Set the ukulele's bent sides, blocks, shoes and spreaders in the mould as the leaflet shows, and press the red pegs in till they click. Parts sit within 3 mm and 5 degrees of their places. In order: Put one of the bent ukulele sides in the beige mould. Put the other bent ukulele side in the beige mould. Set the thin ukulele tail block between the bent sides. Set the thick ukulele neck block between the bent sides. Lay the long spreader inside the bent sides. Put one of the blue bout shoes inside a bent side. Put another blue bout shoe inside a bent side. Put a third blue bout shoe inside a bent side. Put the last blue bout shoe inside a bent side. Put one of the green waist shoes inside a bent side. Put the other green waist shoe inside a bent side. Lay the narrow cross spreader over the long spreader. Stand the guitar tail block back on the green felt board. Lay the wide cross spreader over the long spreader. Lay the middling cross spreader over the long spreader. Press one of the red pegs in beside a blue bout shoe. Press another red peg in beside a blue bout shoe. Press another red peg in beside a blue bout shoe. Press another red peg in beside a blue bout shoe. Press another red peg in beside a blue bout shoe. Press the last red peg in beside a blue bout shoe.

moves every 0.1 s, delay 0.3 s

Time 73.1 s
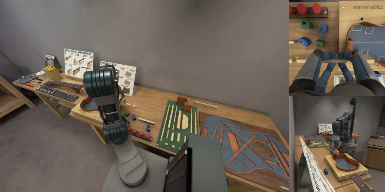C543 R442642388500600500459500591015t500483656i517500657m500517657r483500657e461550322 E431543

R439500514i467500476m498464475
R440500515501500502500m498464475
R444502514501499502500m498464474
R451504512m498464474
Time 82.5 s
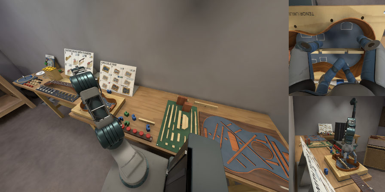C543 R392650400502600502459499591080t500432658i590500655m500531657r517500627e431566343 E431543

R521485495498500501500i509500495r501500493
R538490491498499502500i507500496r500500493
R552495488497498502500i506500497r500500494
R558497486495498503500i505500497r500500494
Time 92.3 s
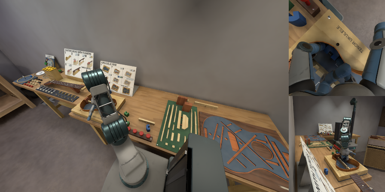C543 R410665378508594468407519533049t500441657i626500636m500509656r523500598e440565349 E431543

Rt500498501
Rt500498500m500499499
Rt500499500
Rt500499499
R501500500
R501498502t500499498
R502495504
R503493505t500499500
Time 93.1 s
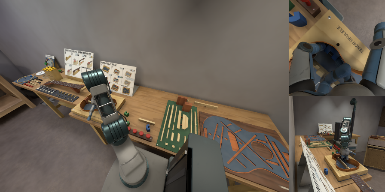C543 R410664378508594467407519533043t500442657i626500636m500504653r523500598e440565349 E431543

R503490505t500499501m500501501
R502486505
R501482504t500500501
R501479503m500500501
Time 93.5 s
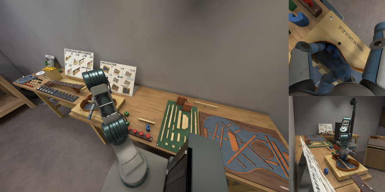C543 R411662379508594467408519533045t500441656i626500636m500504653r523500598e441565349 E431543

R501478501m500500501
R500480501
R500486500
R500493500
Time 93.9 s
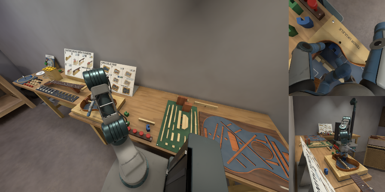C543 R411654381508594468408519533046t500440657i626500636m500505654r523500598e443564348 E431543

hold
hold
hold
Rt500491500i489500509m500508500r497500512
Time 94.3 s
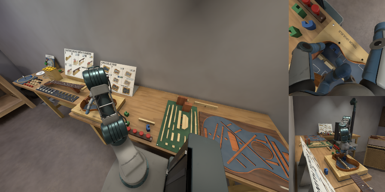C543 R411649381508594468408519533046t500440657i626500636m500505655r523500598e443563347 E431543

Ri484500512r494500514
Ri484500512m500508500r494500514
Rt500498500i483500511m500508501r492500514
Ri482500510m500510502r492500514
Ri482500509m500511502r491500513
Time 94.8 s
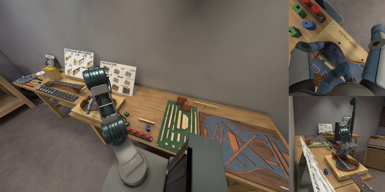C543 R411649381508594468408519533058t500434657i618500643m500510655r521500607e443563347 E431543

Ri481500508m500511502r490500513
Ri481500506m500510501r489500512
Ri481500505m500506501r488500512
Ri480500504r487500511
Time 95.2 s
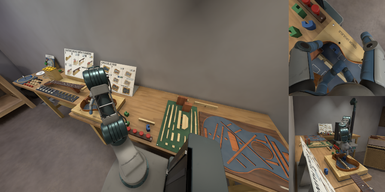C543 R411649381508594467408519533070t500432657i597500655m500521656r512500623e443563347 E431543

Ri480500503r486500510
Ri480500502r486500510
Ri480500501r485500509
R502496498500499500500i480500499r484500508
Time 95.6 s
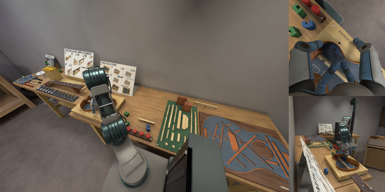C543 R411649381508594467408519533079t500432657i574500663m500530658r498500638e443563347 E431543

R506489495501497500500i481500498r484500507
R514486488503490500500i481500497r483500506
R525489479506480500500i481500496r483500505
R532494473508472500500i481500495r482500504
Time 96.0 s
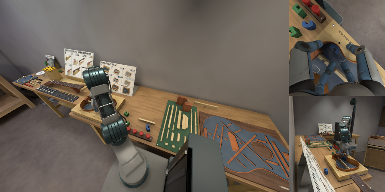C543 R412649381508594468407519533079t500432657i550500664m500530658r481500649e444562347 E431543

R534497472510469500500i482500494r482500503
R534499473510468501500i482500493r482500502
R534500473510468502500i483500492r481500501
R534504473509468503500i484500491r481500500e552495464
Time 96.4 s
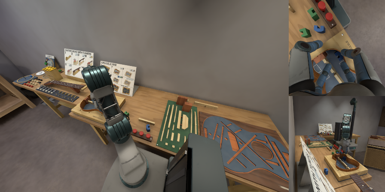C543 R421645373514596478402517510079t500432657i527500660m500530658r460500656e452554335 E431543

R534510473508470503500i484500490r481500499
R528517479506477503500i485500489r481500497
R514522488503488502500i486500488r481500496e520502496
R504519496500496500500i487500488r481500495e503499508
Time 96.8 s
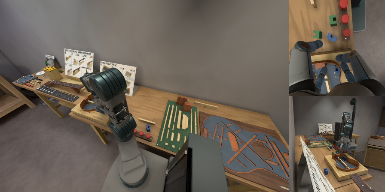C543 R435645363516599499407514467079t500432657i506500651m500530658r438500658e471550318 E431543

R500510500i487500487r482500494
Ri489500487r485500495
Ri493500490r489500496
Ri496500492r492500497
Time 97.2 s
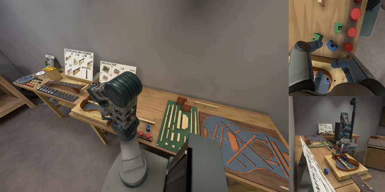C543 R442653357512599508416514448079t500432657i488500638m500530658r415500654e482551314 E431543

R500500500500500500500i501500496m500492501r506500505
Ri498500493r498500500
Ri498500493m500491500r492500497
Ri498500492m500489498r488500494
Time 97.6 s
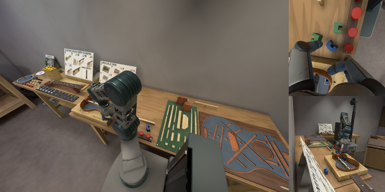C543 R442654357512599508416514448079t500432657i478500625m500530658r399500649e482550315 E431543

Ri499500493m500488497r490500495
Ri499500493m500488496r493500496
Ri500500493m500488495r494500497
Ri500500494m500490496r494500497
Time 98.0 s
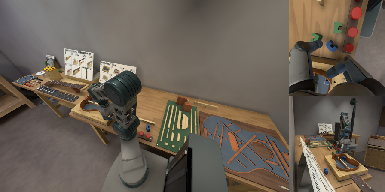C543 R442654357512599508416514448069t500432657i476500617m500520658r394500648e482550315 E431543

Ri500500494m500493497r494500497
Ri500500494r495500497
Ri501500493r495500496
Ri501500494r495500496
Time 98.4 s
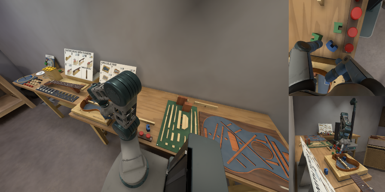C543 R442654357512599508416514448055t500432657i475500608m500505653r386500644e482550315 E431543

Rr495500496
Ri500500498
R501498498502500501500i500500499r495500496e510501498
R502495494506500504500r495500496e526502499
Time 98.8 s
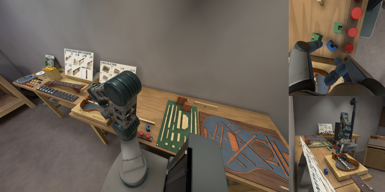C543 R442654357512599508416514448051t500432657i476500600m500502652r381500641e482550315 E431543

R503492492509500506500r495500496e538502504
R502489493507499505500e533501507
R500486497e520501505
R499489499500500500500e509500502
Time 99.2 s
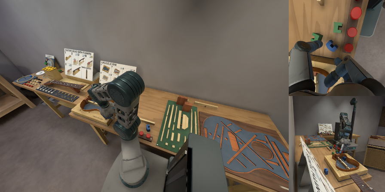C543 R442653356510599512415515449051t500432657i476500599m500502652r378500639e487551314 E431543

R500495500
hold
hold
Rr502500502
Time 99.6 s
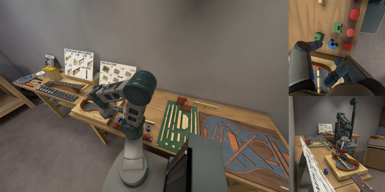C543 R442648355506598519415514449051t500432657i476500599m500502652r375500636e497551316 E431543

Rr515500512
Rr516500512
Rr517500512
Rr517500510
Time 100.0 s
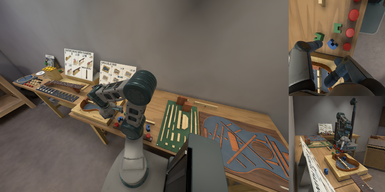C543 R442648355506598518415514449051t500432657i476500599m500502652r376500637e496551316 E431543

Rr518500509
Rr518500508
Rr519500507
Rr519500506
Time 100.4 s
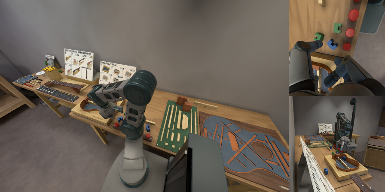C543 R442648355506598518415514449051t500432657i476500599m500502652r397500653e496551316 E431543

Rr519500505
Rr520500504
Rr520500502
Rr520500501
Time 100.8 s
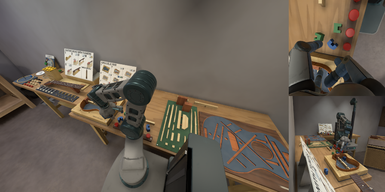C543 R442648355506598518415514449051t500432657i476500599m500502652r420500661e496551316 E431543

Rr520500500
Rr517500499
Rr513500498
Rr509500498
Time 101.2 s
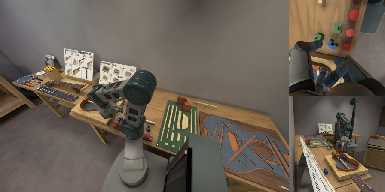C543 R442648355506598518415514449051t500432657i476500599m500502652r444500664e496551316 E431543

Rr507500497
Rr507500497
Rr506500497
Rr506500497
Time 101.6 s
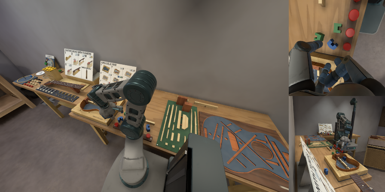C543 R442648355506598518415514449051t500432657i476500599m500502652r460500662e496551316 E431543

hold
Rr503500498
R501503500r502500499
R502510501
R504518502e493497506
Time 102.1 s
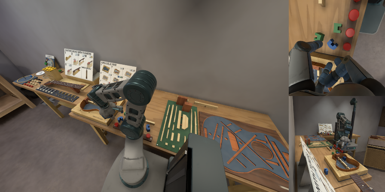C543 R442648355506598518415514449051t500432657i476500599m500502652r468500658e496551316 E431543

R505523503e491496509
R505525502e489498509
R503525502e486499508
R501523501e485500508
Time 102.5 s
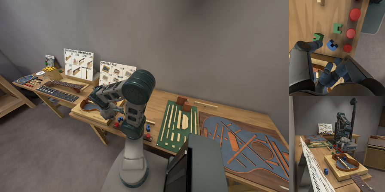C543 R443652355506598518415515449051t500432657i476500599m500502652r469500657e495551317 E431543

R501519500
R501513500
R500506500
hold
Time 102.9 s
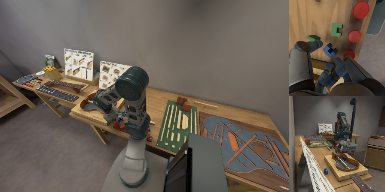C543 R445662356506598518415515449051t500432657i476500599m500502652r469500657e489550321 E431543

R500500499
hold
R500500500t500506500m500494495
Rt500513500
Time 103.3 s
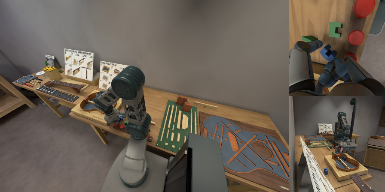C543 R445666356506598518415515449051t500432657i476500599m500502652r469500657e486550322 E431543

hold
hold
Rt500507500m500497497
Rt500510500m500495496
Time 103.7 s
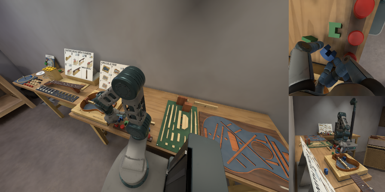C543 R445666356506598518415514449041t500438657i476500599m500498648r469500657e486550322 E431543

Rt500512499m500493494
Rt500512499m500491493
Rt500513499m500488491
Rm500487490
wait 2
R501489501500502500500
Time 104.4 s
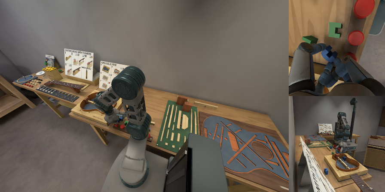C543 R445666356506598518415515449036t500444658i476500599m500499648r469500657e486550322 E431543

R504476505501505500500
R511464514502515501500
R519460524503527500500e525500495
R524462534505535499500
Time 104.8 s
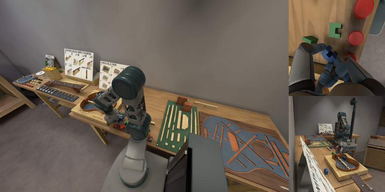C543 R445664356506598518415515450036t500444658i476500599m500499648r469500657e487550322 E431543

R527469541505538498500
R523478547505538498500
R522485549505536497500
R520490542504527497500
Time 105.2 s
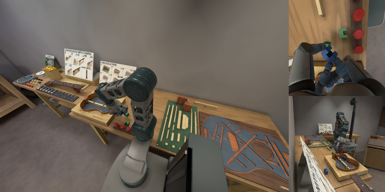C543 R452649365512597520403516482036t500444658i476500599m500499648r469500657e496550320 E431543

R514493532503518498500
R507497517502509499500
R503499506
hold
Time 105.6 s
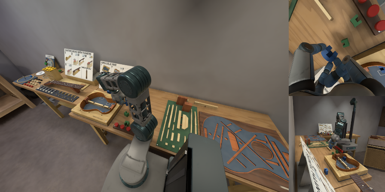C543 R461641383524596516406518530036t500444658i476500599m500499648r469500657e490551325 E431543

hold
hold
Rt500500499m500495498r488500501
Rm500493496r481500503
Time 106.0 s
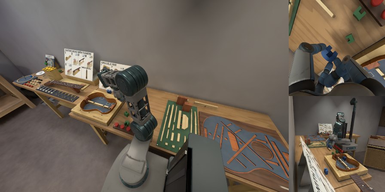C543 R464640388526595515409518537036t500444658i476500599m500499648r469500657e488552328 E431543

Rt500501498m500491494r481500503
Rt500505499m500490493r481500502
Rt500509499m500490493r481500501
Rt500513500m500491493r481500500
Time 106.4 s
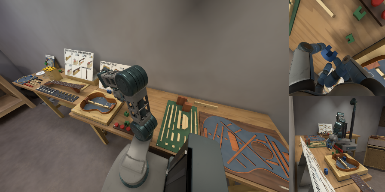C543 R463640388526595516409518537037t500441657i476500599m500498648r460500659e488552328 E431543

Rt500517500m500492493r481500498
Rt500520500m500493493r481500497
Rt500521499m500493493r481500496
Rt500520498r481500495
